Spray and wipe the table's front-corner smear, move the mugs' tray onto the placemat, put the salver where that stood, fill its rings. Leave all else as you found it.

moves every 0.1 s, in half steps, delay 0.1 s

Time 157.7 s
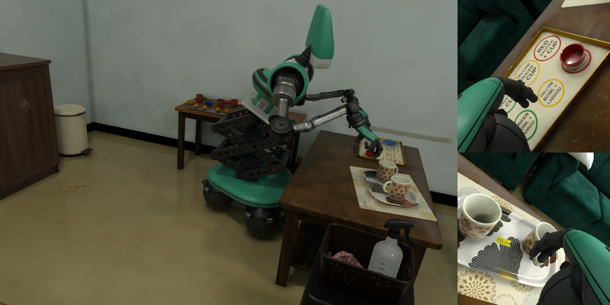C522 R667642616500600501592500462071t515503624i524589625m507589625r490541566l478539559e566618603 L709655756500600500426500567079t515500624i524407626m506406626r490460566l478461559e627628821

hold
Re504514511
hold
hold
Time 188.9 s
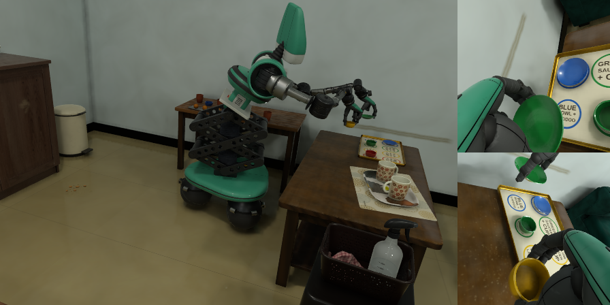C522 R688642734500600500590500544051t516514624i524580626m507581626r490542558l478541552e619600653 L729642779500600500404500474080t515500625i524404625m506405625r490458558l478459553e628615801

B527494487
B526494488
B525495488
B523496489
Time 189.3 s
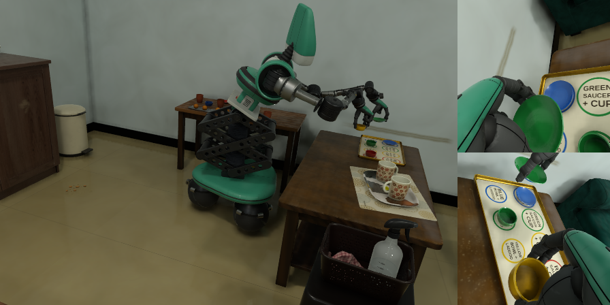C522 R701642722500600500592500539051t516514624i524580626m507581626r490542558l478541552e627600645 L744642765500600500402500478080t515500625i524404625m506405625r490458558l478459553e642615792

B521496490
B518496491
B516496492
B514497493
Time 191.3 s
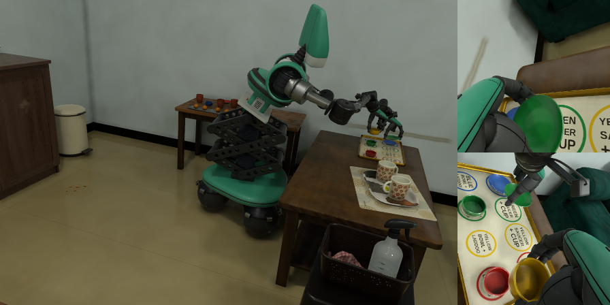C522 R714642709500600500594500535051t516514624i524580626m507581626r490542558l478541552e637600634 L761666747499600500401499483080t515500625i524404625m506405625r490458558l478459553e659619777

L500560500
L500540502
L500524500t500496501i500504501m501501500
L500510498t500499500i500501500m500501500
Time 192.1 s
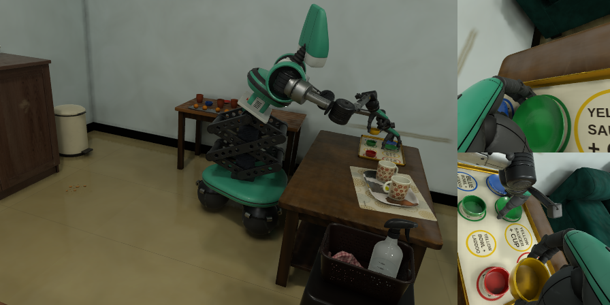C522 R714642709500600500594500535051t516514624i524580626m507581626r490542558l478541552e637600634 L762679746500600500401500483083t514502625i524403625m506405625r490458558l478459553e658619772

hold
hold
Lt501502500i500498500m500496500
L500500502t501506499i500496500m500493500r500500502l500501502
L502498500t501507498i500497500m500493500r500500504
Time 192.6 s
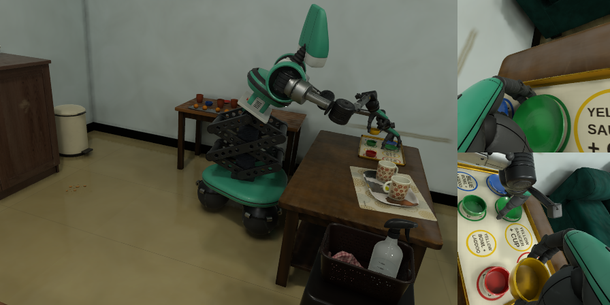C522 R714642709500600500594500535051t516514624i524580626m507581626r490542558l478541552e637600634 L762679746500600500401500483089t515504625i524399625m506400625r490458558l478459553e658619772

L502498500t501507498m500494500r500501504l501502503
Lt500503499l500501502
Lt500500501m500501500r500500502
Lm500503500r500500502l500500502
L500494500t500498501r500500502
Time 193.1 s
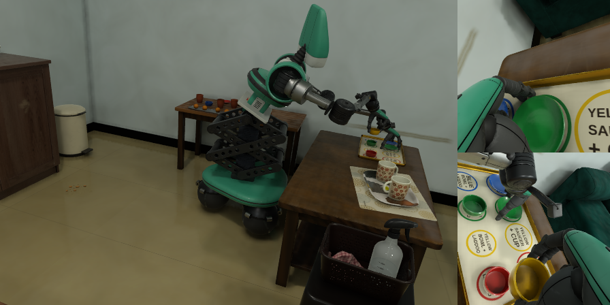C522 R714642709500600500594500535051t516514624i524580626m507581626r490542558l478541552e637600634 L762679746500600500401500483096t515511623i524397625m506393625r490459562l478461556e659619772

L498474500m500502500r500500502l501500502
L498448501r500500502l501500502
L495422505500502500500
L492404506500506500500r500501501
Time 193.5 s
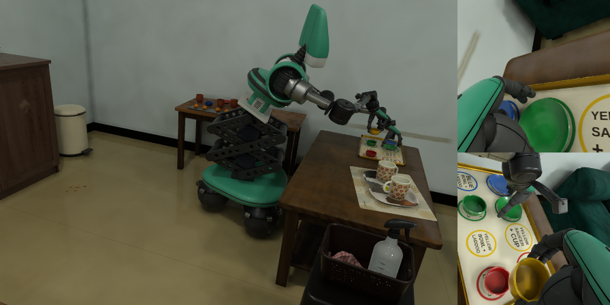C522 R714642709500600500594500535051t516514624i524580626m507581626r490542558l478541552e637600634 L762673747500600500402500483096t515509624i524397625m506397625r490459565l479461558e658619774

L487398511500506500500e504492536
L480400516500506502500r500501501
L464412531500508502500
L448430547500510502500
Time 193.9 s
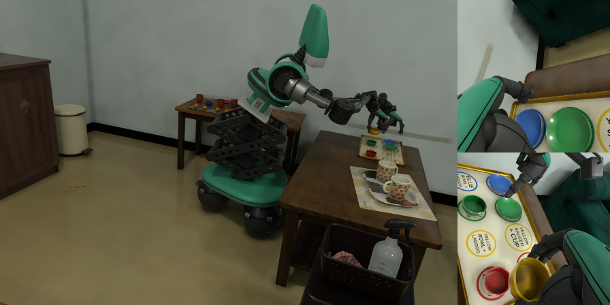C522 R714642709500600500594500535051t516514624i524580626m507581626r490542558l478541552e637600634 L759652749501600500401501487096t515509624i524397625m506397625r490460566l479461559e658619781

L434458561500508502500
L427482567500508502500
L422496570501508502500
R501498504 L422498572501506502500
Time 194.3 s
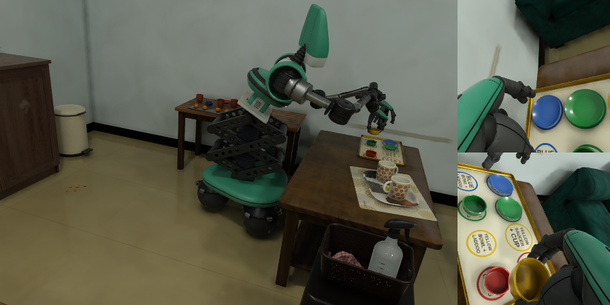C522 R714642709500600500594500535051t516514624i524580626m507581626r490542558l478541552e637600634 L746642762501600500400501493096t515509624i524397625m506397625r490460566l479461559e650624796

R511498521500498500500 L422500572500506502500
R523498542500496500500 L422500572500508502500
R536498568500492500500 L424502573500508502500
R543504582500490500500 L426502571500506502500
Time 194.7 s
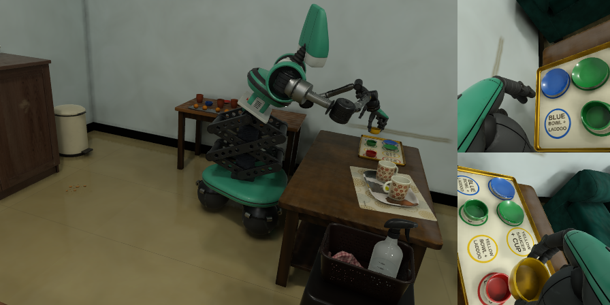C522 R717642713500600500593500536051t516514624i524580626m507581626r490542558l478541552e640600639 L729641777501600500400501498096t515509624i524397625m506397625r490460566l479461559e636629812

R543526582500490498500 L437500559500506502500
R539550571500488498500 L453500544
R526576549500488498500e507508565 L474500525500502502500
R514590530500490498500e503502542
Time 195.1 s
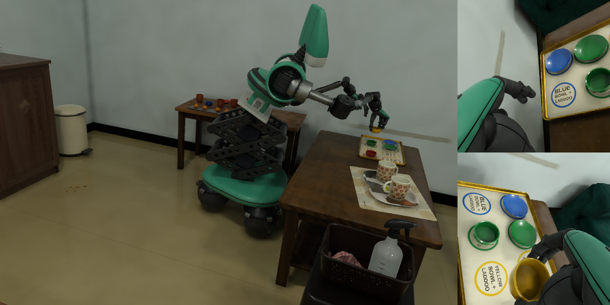C522 R726647730499600500590501544051t516514624i524580626m507581626r490542558l478541552e645600659 L715641790501600500400501503096t515509624i524397625m506397625r490460566l479461559e621629823

R509580514500492498500e501504531
R506560508e498510524
R501532502500498498500e497510512
R500510500
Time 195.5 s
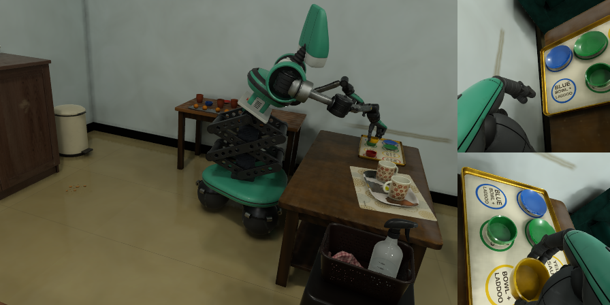C522 R728664735500600500587501549051t516514624i524580626m507581626r490542558l478541552e645601667 L714642791500600500400500503096t515509624i524397625m506397625r490460566l479461559e620629824

hold
hold
hold
hold
R501516504
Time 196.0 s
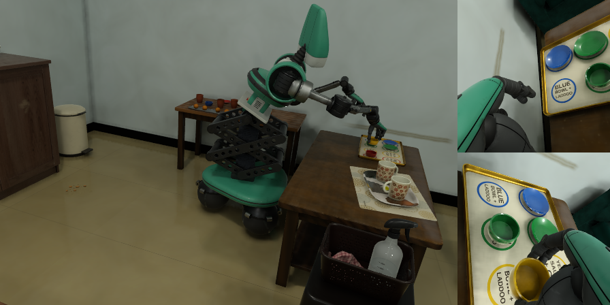C522 R728665735500600500587500550051t516514624i524580626m507581626r490542558l478541552e645602667 L714642791500600500400500503096t515509624i524397625m506397625r490460566l479461559e620628824

R501534506500498500500
R501544506 L500500500
R500540502
R500532500
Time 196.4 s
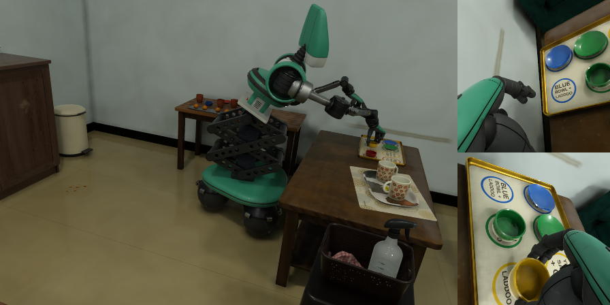C522 R728672736500600500586500550051t516514624i524580626m507581626r490542558l478541552e644605671 L714642791500600500400500503096t515509624i524397625m506397625r490460566l479461559e620629824

R500522500t499505500i499497500m500497499
R500510500t500502500i500499500m500499500
Rt500499500i500501500m500501500
Ri500502500m500502500
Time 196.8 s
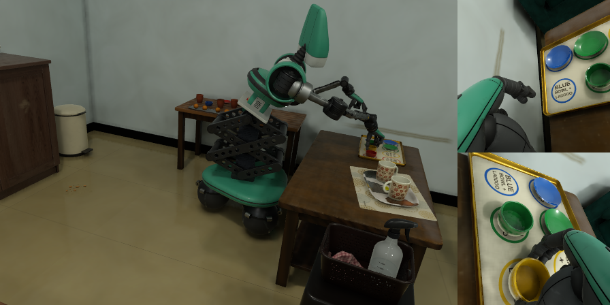C522 R729677736500600500586500550052t515513624i524580626m507581625r490542558l478541552e643607674 L714642791500600500400500503096t515509624i524397625m506397625r490460566l479461559e620628824

Rt500498500i500502500m500502500
R500500500t500498500i500503500m500502500
Rt500498500
Rr500499504l500499502
Rt500497500i500502500m500502500l501497503
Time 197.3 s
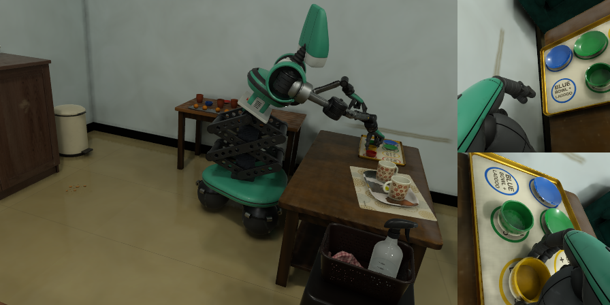C522 R728677736500600500586500550058t515511624i524583626m507584625r490542558l478541552e642607674 L714642791500600500400500503096t515509624i524397625m506397625r490460566l479461559e620629824

R500498502t500493500i500506500m500506500l501499505
Rr500500502
Rr500500502l500500503
R500498500r500500502
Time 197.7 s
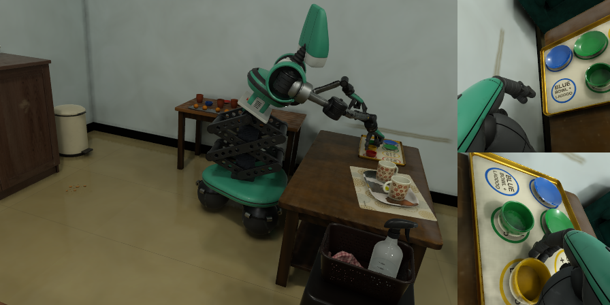C522 R728677736500600500586500550068t515505624i524589626m507589625r490541562l479539557e642607674 L714642791500600500400500503096t515509624i524397625m506397625r490460566l479461559e620629824

Rr500500502l500500502
Rr500500502
Rr500500502
hold
R500494500 L499498498
R498476500500502500500 L491500484500508500500
R499452498t500497500i500503500m499503500 L483500465500516500500
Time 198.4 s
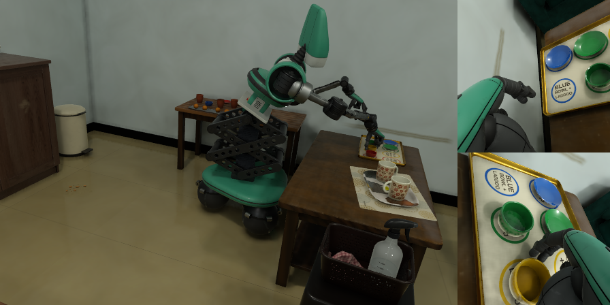C522 R729677736500600500586500550071t515504624i524590626m507590625r490541566l479539559e643606674 L714642791500600500400500503096t515509624i524397625m506397625r490460566l479461559e620629824

R499428494500508500500t500494500i500506500m499506500 L475500447500524500500
R498412489500516500500t500497500i500503500m500503500e516458459 L470498434500530500500
R497404485500520500500t500494500i500506500m500506500 L467500429500532500500
R495406478500520502500t500497500i500503500m500503500 L465500428500534500500
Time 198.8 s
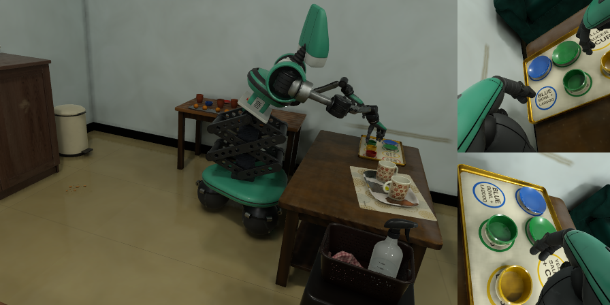C522 R728662735500600500590500544080t515499624i524594626m506594625r490541566l479539559e645601667 L710642780500600500402500520096t515509624i524397625m506397625r490460566l479461559e619629823

R493418461500520502500t500492500i499506500m500508500 L465500428500534502500
R491432440500522500500t500491499i500508499m500509500 L467500429500534502500t500497500i500504500m500504500
R487456423500522500500e492478428 L472512436500532500500t500494500i500506500m500506500
R486478410500522502500i500504499e487486425 L474524445498532500500t500492500i500507500m500508500
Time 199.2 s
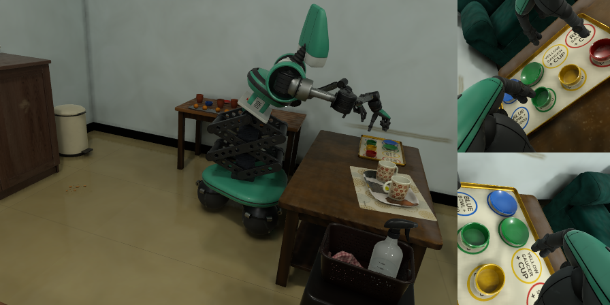C522 R727644726501600500596499529096t515491624i524602625m506602626r490541566l479539559e646593656 L702642764500600501410500544095t515508624i524398625m506398625r490460566l479461559e621630822

R485492406500520502500e480496426 L482534461498526501500t500489500i500510500m500511500
R485500404500518502500e474500428 L489536477500520502500t499487500i500512500m500513500
R485500404500518502500e471498432 L494520490500512500500t499487500i500512500m500512500
R484500408500518502500e469498437 Lt500497500i500501500m500501500
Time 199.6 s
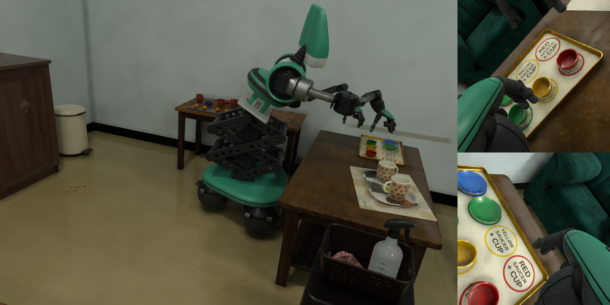C522 R724642706500600500599500514096t515488623i524606624m506606626r490541566l479539559e642592639 L698648755500600500421499561070t515496624i524411625m506411625r490460566l479461559e620632820

R485500423500514500500 L500500500t500493500i500503500m500503500r500500498l500500498
R490498444500510500500 Lt500497500i500504500m500504500r501500500l500500501
R495500470500506502500 Li500503500m500503500r500500499l500500501
Li500501500m500501500r500500501
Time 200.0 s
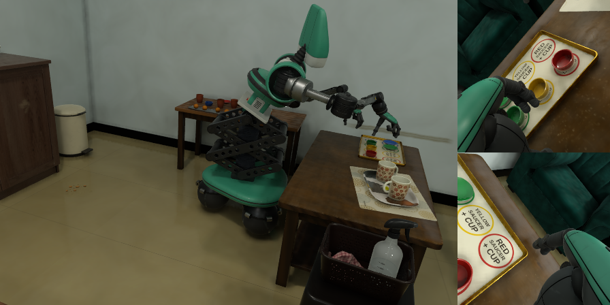C522 R721641690501600500600499503096t515488623i524606624m506606626r490541566l479539559e636592627 L698649755500600500422500563055t515487624i524417625m506417625r490460565l479461558e620632820

Lt500498500i500501500m500501500
Lt500494500i500504500m500503500r500500498l500500498
Lt500499500i500501500m500501500r500499500l501500500
Lt500502500r500500501 B499500505
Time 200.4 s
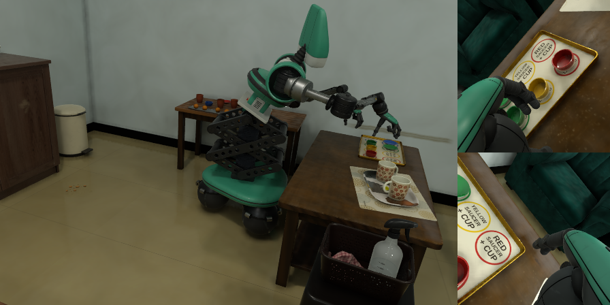C522 R721642688500600500600500502096t515488623i524606624m506606626r490541566l479539559e636592627 L698649755500600500422500563050t515485624i524420625m506419625r490460566l478461559e620632820

Li500499500l500500501 B498500514
B497500524
B496499534
B495499543
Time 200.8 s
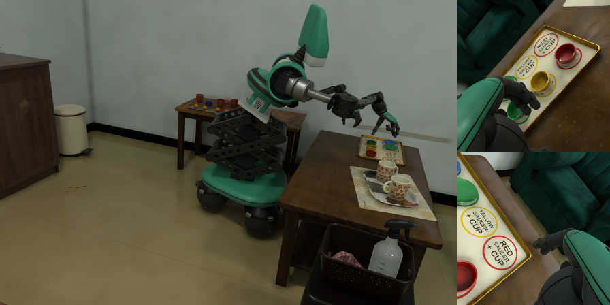C522 R721642695500600500600500506096t515488623i524606624m506606626r490541566l479539559e639592631 L696649761500600500420500560052t515486624i524420625m506419625r490460566l479461560e615632823

B494499551
B493499558
B493499564
B492498570
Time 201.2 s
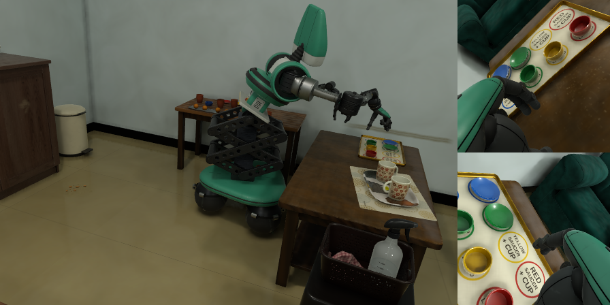C522 R722642722500600500598500521096t515488623i524606624m506606626r490541566l479539559e650592645 L687649783500600500412500547052t515486624i524420625m506419625r490460566l478461560e598632832

B491498574
B491498578
B491499579
B491499580
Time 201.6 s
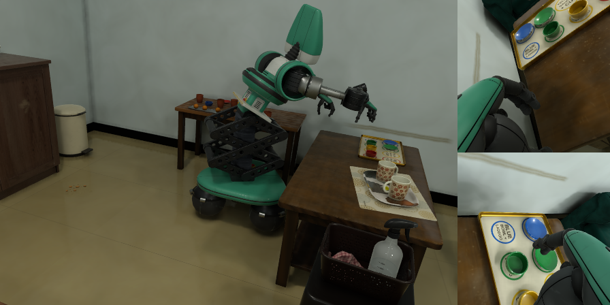C522 R715642760500600500591500542096t515488623i524606624m506606626r490541566l479539559e662592669 L668649812500600500403500526052t515486624i524420625m506419625r490460566l478461560e570632840

B491498579
B491498577
B491498574
B492499569
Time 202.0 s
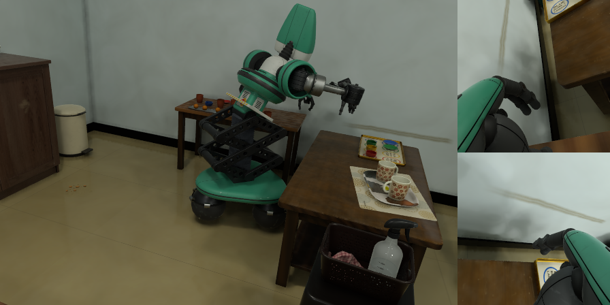C522 R699642799500600500578500563096t515488623i524606624m506606626r490541566l479539559e669592698 L640649837500600500400500502052t515486624i524420625m506419625r490460566l478461560e538632841

B492499563
B493499556
B494499549
B496499541
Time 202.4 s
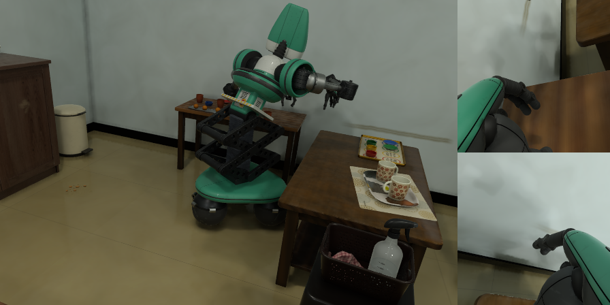C522 R679642826500600500564500577096t515488623i524606624m506606626r490541566l479539559e669592722 L614649853500600500402500483052t515486624i524420625m506419625r490460566l478461560e513632837

L500500500 B497499532
B497500522
B498500512
B500500506
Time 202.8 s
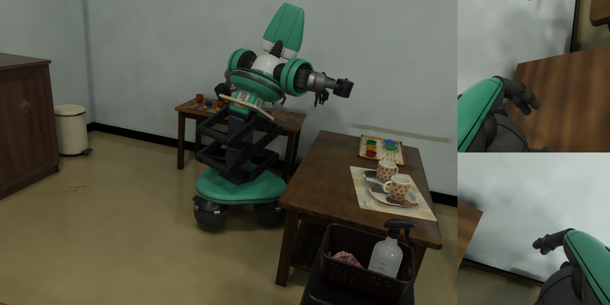C522 R667642839500600500556500583096t515488623i524606624m506606626r490541566l479539559e667592734 L599649859500600500404500473052t515486624i524420625m506419625r490460566l478461560e500632832

B501501509
B501502517
B502503528
R498496500500500498500 B503503538
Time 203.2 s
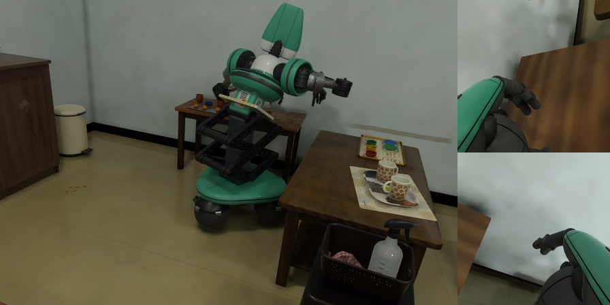C522 R663642844499600500553500585096t515488623i524606624m506606626r490541566l479539559e667592739 L594649861500600500405500469052t515486624i524420625m506419625r490460566l478461560e497632832

B503504546
B503505554
B504506561
B504506568
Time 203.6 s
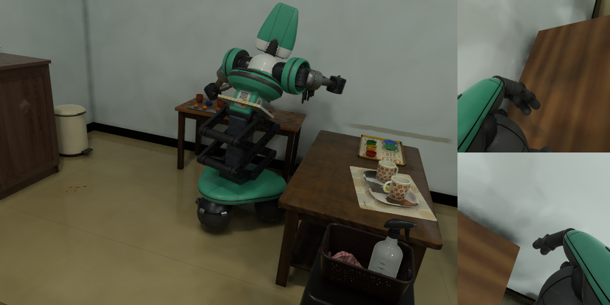C522 R645642862500600500541500591096t515488623i524606624m506606626r490541566l479539559e663592759 L574649870500600500410500457052t515486624i524420625m506419625r490460566l478461560e482632827

B504507572
B505507576
B505507578
B505507580
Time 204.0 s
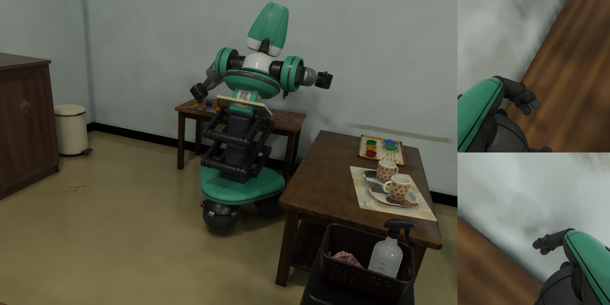C522 R611641886500600500520500598096t515488623i524606624m506606626r490541566l479539559e651592789 L541649878500600500421500438052t515486624i524420625m506419625r490460566l478461560e459632817

B505508579
B505508578
B504507575
B504506570
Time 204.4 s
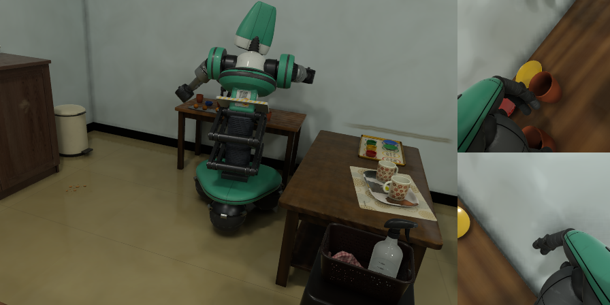C522 R568642903500600500496500600096t515488623i524606624m506606626r490541566l479539559e631592819 L502649879500600500439500421052t515486624i524420625m506419625r490460566l478461560e438632800

R500498498 B504506565
B504506559
B503505551
B503504543
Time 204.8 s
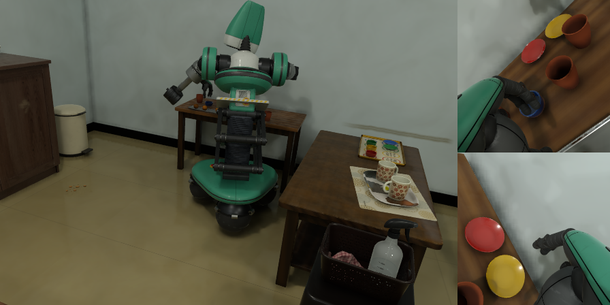C522 R531642909500600500476500597096t515488623i524606624m506606626r490541566l479539559e609592839 L470649872500600500456500410052t515486624i524420625m506419625r490460566l478461560e424632781

B502503534
B502502524
B501501514
hold
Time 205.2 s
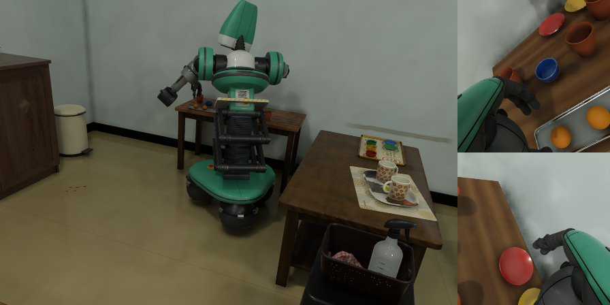C522 R510642909500600500466500594096t515488623i524606624m506606626r490541566l479539559e596592848 L454649866500600500466500406052t515486624i524420625m506419625r490460566l478461560e418632771

hold
R499504539 B500500500
R494514577
R495542575
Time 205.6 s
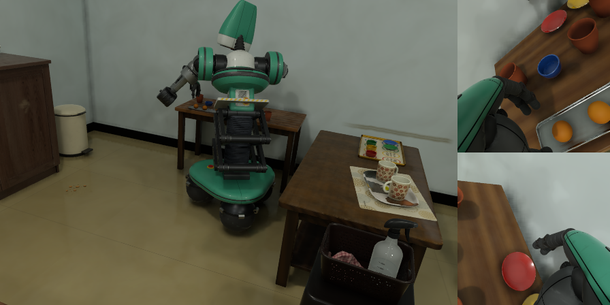C522 R509642912500600500465500594096t515488623i524606624m506606626r490541566l479539559e593592849 L453649865500600500466500406052t515486624i524420625m506419625r490460566l478461560e417632770

R498564551
R500548525502502500500
R500516508
hold
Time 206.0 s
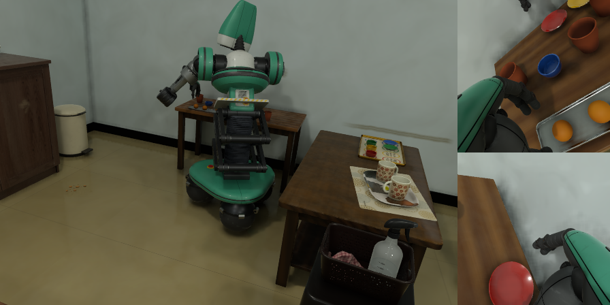C522 R508651924500600499465501594096t515488623i524606624m506606626r490541566l479539559e584596850 L453649865500600500467500406052t515486624i524420625m506419625r490460566l478461560e417632770

hold
hold
hold
R502500500
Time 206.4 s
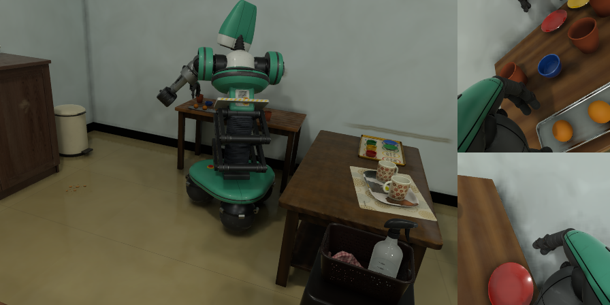C522 R508652924500600500465500594096t515488623i524606624m506606626r490541566l479539559e584596850 L453649865500600500467500406052t515486624i524420625m506419625r490460566l478461560e417632770

hold
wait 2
R501532506e490506500 L508532502t500498500i500501500m500501500
R503564515t500502501i500498501m500498500 L516564504500502500500t501493500i500503500m500503500r500500498l501500498
R502572511 L512568503t500496500i500505500m500505500r500500499l501500500
